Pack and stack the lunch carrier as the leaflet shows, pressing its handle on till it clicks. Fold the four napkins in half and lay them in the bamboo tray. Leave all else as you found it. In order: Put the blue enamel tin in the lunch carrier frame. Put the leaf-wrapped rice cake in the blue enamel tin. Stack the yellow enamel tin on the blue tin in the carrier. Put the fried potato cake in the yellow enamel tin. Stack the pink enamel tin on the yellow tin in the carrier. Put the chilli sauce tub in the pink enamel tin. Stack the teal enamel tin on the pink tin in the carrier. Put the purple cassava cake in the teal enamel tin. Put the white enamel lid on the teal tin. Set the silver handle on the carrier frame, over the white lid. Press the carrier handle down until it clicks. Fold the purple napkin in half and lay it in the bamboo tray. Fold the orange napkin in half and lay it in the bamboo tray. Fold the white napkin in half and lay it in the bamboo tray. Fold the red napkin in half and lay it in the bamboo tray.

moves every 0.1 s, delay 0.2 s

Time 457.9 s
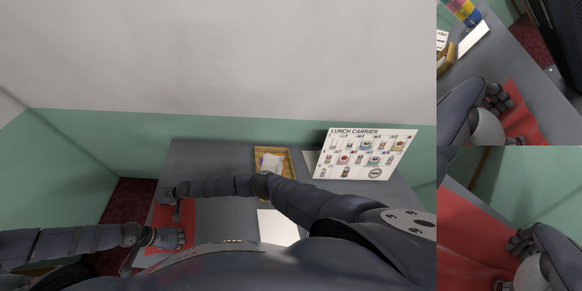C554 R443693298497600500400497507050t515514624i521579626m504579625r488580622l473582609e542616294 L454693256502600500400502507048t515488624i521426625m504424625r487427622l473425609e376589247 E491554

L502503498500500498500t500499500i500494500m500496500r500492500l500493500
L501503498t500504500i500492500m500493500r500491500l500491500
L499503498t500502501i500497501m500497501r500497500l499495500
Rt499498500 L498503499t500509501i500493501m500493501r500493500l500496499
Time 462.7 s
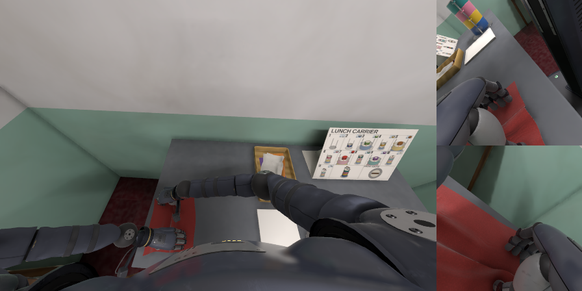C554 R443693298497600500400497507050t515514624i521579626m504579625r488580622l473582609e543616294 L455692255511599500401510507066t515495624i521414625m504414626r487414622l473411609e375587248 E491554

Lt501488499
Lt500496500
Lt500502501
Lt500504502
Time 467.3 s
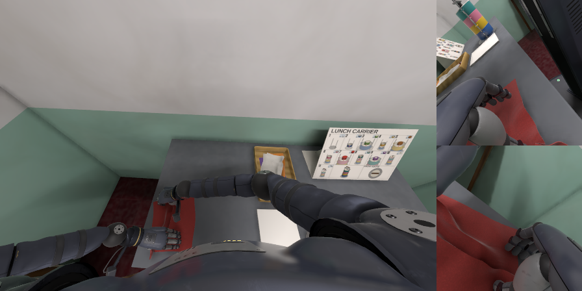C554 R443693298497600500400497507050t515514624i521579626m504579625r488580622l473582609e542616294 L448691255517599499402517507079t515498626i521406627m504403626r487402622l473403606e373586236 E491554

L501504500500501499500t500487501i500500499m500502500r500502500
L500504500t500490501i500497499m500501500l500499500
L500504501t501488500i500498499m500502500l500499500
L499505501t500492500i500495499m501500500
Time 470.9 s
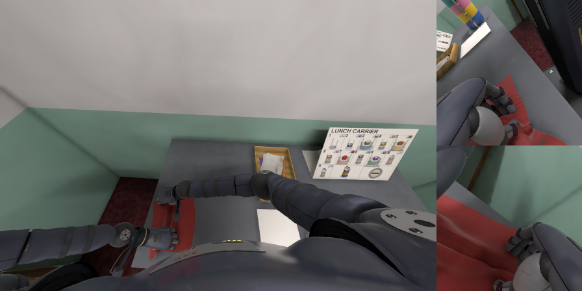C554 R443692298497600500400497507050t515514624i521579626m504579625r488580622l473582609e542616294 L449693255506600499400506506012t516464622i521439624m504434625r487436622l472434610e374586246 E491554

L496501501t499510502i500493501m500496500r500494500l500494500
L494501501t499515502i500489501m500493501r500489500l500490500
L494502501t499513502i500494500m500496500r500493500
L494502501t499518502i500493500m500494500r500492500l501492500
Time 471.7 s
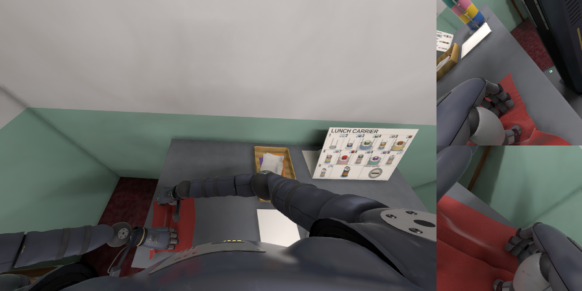C554 R443692298497600500400497507049t515515624i521579626m504579625r488580622l473582609e542616294 L447693255506600499400506506033t515474623i521426625m504426625r487425622l473423610e373585244 E491554

L494503500t499521500i500496500m500496500r500496500l500496500
Rt498497500 L495503500t499520500
L495503501t500519500i500497500m500497500r500497500l500497500
L494504501500500501500t500518500m500498500
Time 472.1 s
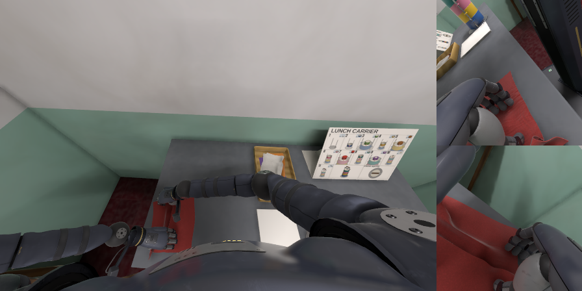C554 R442692298497600500400497507049t515515624i521579626m504579625r488580622l473582609e542616294 L445692255505600499400505507048t515485623i521422625m504422625r487421622l472419610e372584243 E491554

L494504501t500518499i500497500m500497500r500497500l500497500
hold
L495504501t501516499
Rt499496500 L495504501
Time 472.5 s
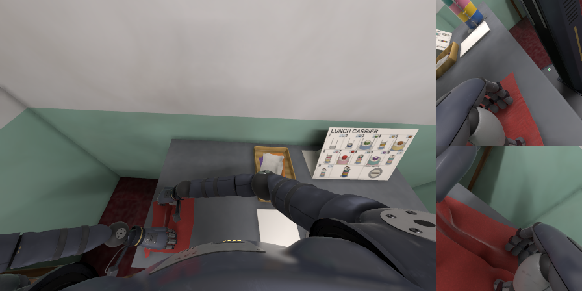C554 R442692298497600500400497507049t515515624i521579626m504579625r488580622l473582609e542616294 L444692256504600500400504507057t514491624i521419625m504418625r487418622l472415610e372584243 E491554

Lt501513499
hold
Lt502511498
Rt499496500 Lt502510499
Lt502509499
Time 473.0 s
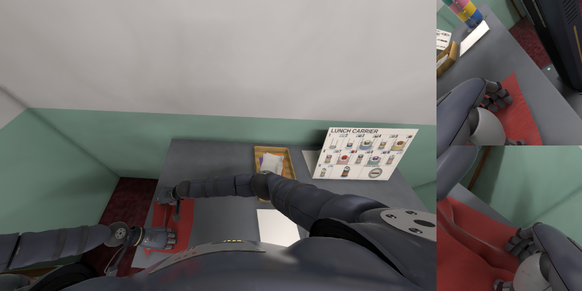C554 R442692298497600500400497507049t515515624i521579626m504579625r488580622l473582609e542616294 L444692256504600500400504507061t514493624i521417625m504417625r487417622l472414610e372584243 E491554

Rt499496500 Lt502508499
L497503500500500498500t502507499
L498501500500500496500t502506499
L498500499499500495500t500500501i500502500m500502500r500502500l500503500
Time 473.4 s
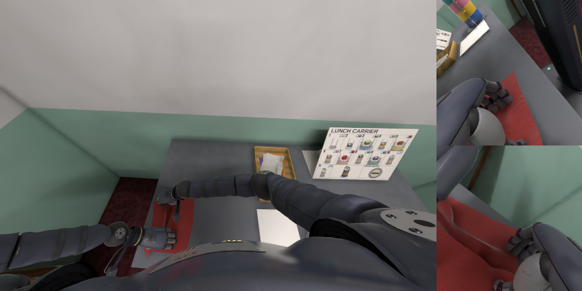C554 R442693297497600500400497507050t515514624i521579626m504579625r488580622l473582609e542616294 L444693256504600500400504507060t515492623i521417625m504417625r487417622l472414610e372584242 E491554

Rt498496501 L497500500499500495500t500498501
L496501500500500496500t500497501i500504500m500504500r500504500l500503499
L497502500500500497500t500496501l500502499
L497502501t500495500i500504500m500504500r500504500l500504500
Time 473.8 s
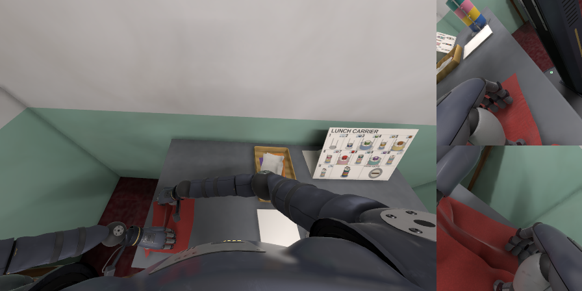C554 R443692297497600500400497507050t515514624i521579626m504579625r488580622l473582609e542616294 L444692256509600499401509507058t515491624i521418625m504418625r487418622l472417610e372584239 E491554

Rt499496500 L497503501t500495500l500503500
L498503501500500501500t501495500
L500504500500500504500i500502500r500506500l500505500
L502504500500500505500t501491500i500505500m500503500l500505500
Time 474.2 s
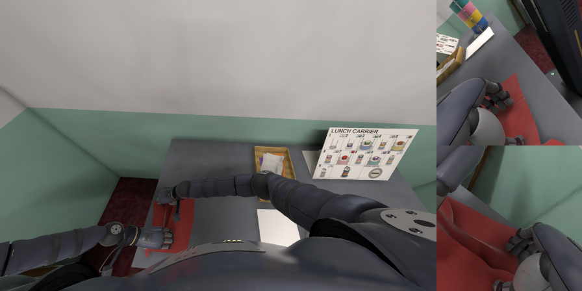C554 R443692298497600500400497507050t515514625i521579626m504579625r488580622l473582609e542616294 L442692256511599499401511507049t515486624i521423625m504422625r487422622l472421609e372584237 E491554

Rt499497500 L502504500500500505500t502484498i500509499m500505499r500505500l500505500e502498516
L502503500500500504500t501499500i500498500m499500500r500496500l500496500
L503503501500500503500m500498500
Lt500502501
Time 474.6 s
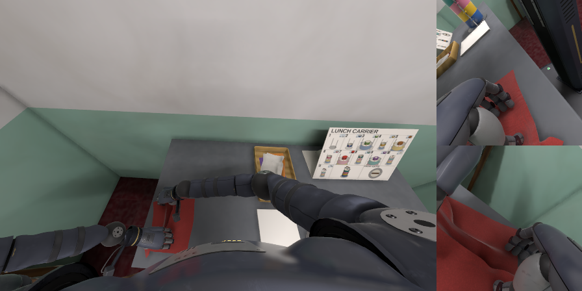C554 R443693298497600500400497507050t515514625i521579626m504579625r488580622l473582609e542616294 L442693256503600500400503507041t514483624i521428625m504425625r487428622l472426609e372583242 E491554

L502502500i500495501m500498501
Lt500499501i500497501m500500501r500502500l500502500
L499502500t500495500i500501500r500507500l500507500
Rt499497500 L499503500t501489499i500505500m500502500
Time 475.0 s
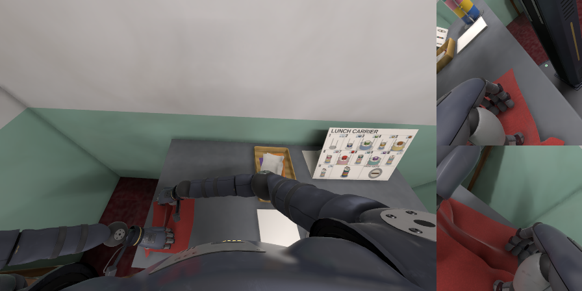C554 R443693298497600500400497507050t515514624i521579626m504579625r488580622l473582609e542616294 L442693256500600500400500507043t515483624i521426625m504424625r487423622l472421609e372582245 E491554

Lt501486497i500507499m500504499r500505500l501505500
Lt501482497i500508499m500505499
L499503500t501485497i500506499m500506499r500503500l500503500
L497502500500500501500t500496500i500504500m500505500r500503500l500503500
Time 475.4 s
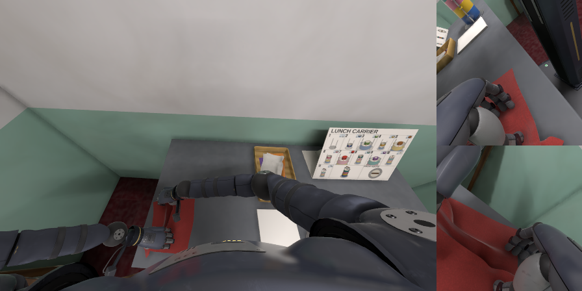C554 R443693298497600500400497507050t515514624i521579626m504579625r488580622l473582609e542616294 L442693256501600500400501507036t515478624i521430625m504424625r487430622l472428609e372582245 E491554

Lt500502501i500503500r500504500l500504500
Lt500504501
L496503500t499506501i500501500r500499500l500499500
L495503500t499509501i500498500m500499500r500495500l500495500
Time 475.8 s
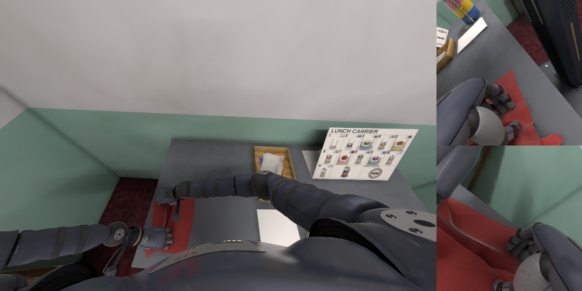C554 R442693297497600500400497507050t515514624i521579626m504579625r488580622l473582609e542616293 L442693256501600500400501507020t516466622i521431625m504430625r487433622l472431609e372582245 E491554

Rt499497500 Lt499509501i500498500m500498500r500494500l500494500
Lt500504501i500501500m500500501r500498500l500498500
L496502500i500500501m500499501r500502500l500502500
Lt501493499i500503500m500501500r500505500l500504500
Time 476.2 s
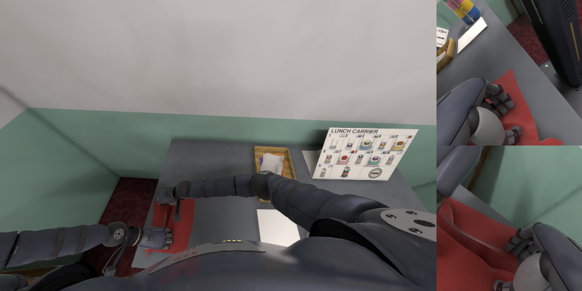C554 R443693297497600500400497507050t515514624i521579626m504579625r488580622l473582609e542616293 L441693256501600500400501507030t515475623i521429625m504430625r487430622l472428609e372582244 E491554

L497503500t501486497i500507498m500504498l500504500
Lt501484496i500510498m500505498
L496503501m500504499r500501500l500502500
L495502501t501494499i500508499m500503500r500502500
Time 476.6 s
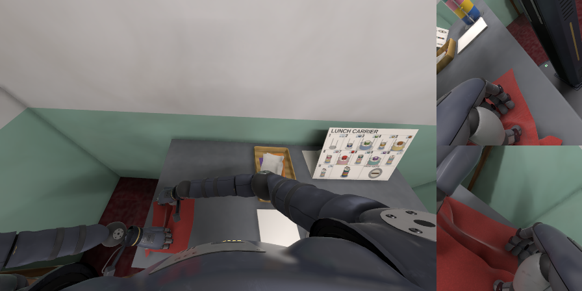C554 R443693297497600500400497507050t515514624i521579626m504579625r488580622l473582609e542616293 L441693256501600500400501507025t516470623i521429625m504430625r487433622l472431609e372582244 E491554

Rt498498501 Lt500499500r500503500l500502500
Lt500503502i500503500l500503500
Lt499505502m500501501r500503500l500503500
Rt499498500 Lt499506502i500501500m500500501l500503500
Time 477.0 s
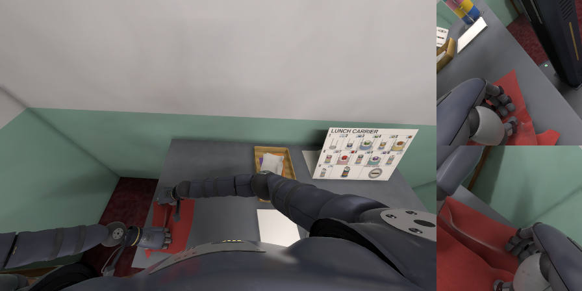C554 R443693297497600500400497507050t515514624i521579626m504579625r488580622l473582609e542616294 L441693256501600500400501507009t516459620i521435624m504435624r487436622l472433609e372582243 E491554

Lt499505502r500502500
Lt500504501
hold
Lt500502500r500501500l500501500
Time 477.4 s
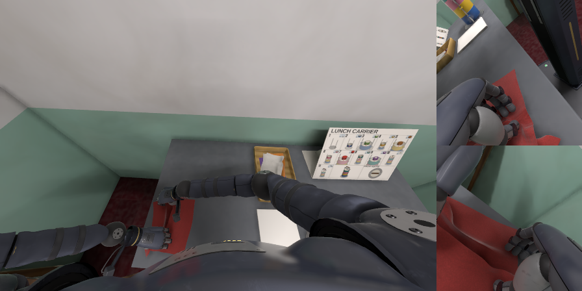C554 R443693297497600500400497507050t515514625i521579626m504579625r488580622l473582609e542616294 L440693256501600500400501507014t515465623i521435625m504435625r487439622l472437609e372582243 E491554

L499502501t500502501i500500501
L502502500
L505502500t500502501
L507502500
L508503500t500499500m500501500r500501500
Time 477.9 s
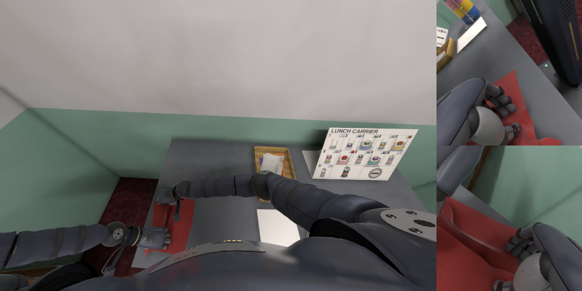C554 R443693298497600500400497507050t515514625i521579626m504579625r488580622l473582609e542616294 L441693256501600500400501507017t515468624i521437625m504435625r487440622l472438609e372582244 E491554

L509503500
L509503500
L510503500l501501500e503507500
L512503500i500499500e504510498
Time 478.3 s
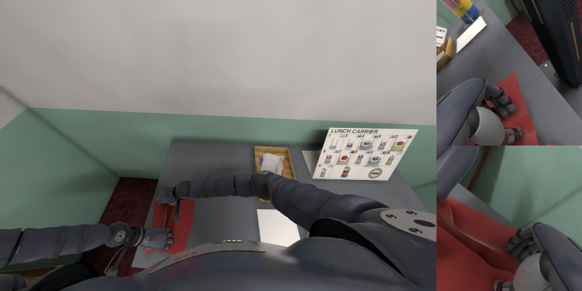C554 R443693298497600500400497507050t515514625i521579626m504579625r488580622l473582609e542616294 L443693256499600500400499507024t515475625i521437625m504436625r487441622l472438609e373582247 E491554

L513503499e504509501
Rt499498500 L513503499
L513503500
L514503499
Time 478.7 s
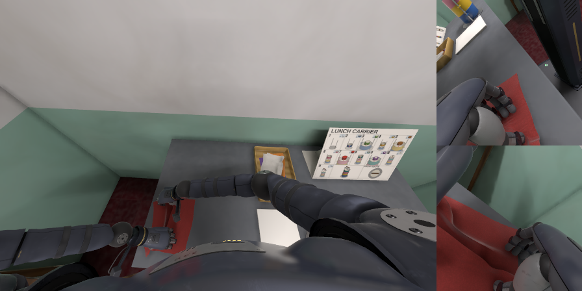C554 R443693298497600500400497507050t515514625i521579626m504579625r488580622l473582609e543616294 L446693256498600500400498506032t515483626i521437625m504436625r487441622l473439609e373584246 E491554

L515503499
Rt500499500 L515503499
L515503499
L514503498
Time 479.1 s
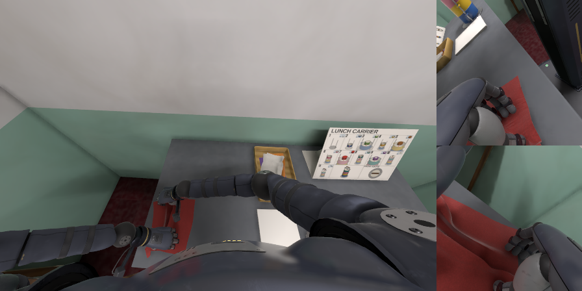C554 R443693298497600500400497507050t515514624i521579626m504579625r488580622l473582609e543616294 L449693256498600500400498506035t515487626i521438625m504436625r487441622l473439609e375586246 E491554

L514503498
L512503498
L509503498
L507503499
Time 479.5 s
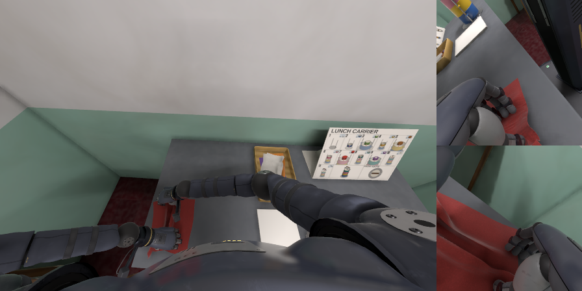C554 R443693298497600500400497507050t515514624i521579626m504579625r488580622l473582609e543616294 L452693255498600500400498506034t514486626i521438625m504436625r487441622l473439609e375589245 E491554

hold
hold
hold
Rt499499500 L503500499
L500497499
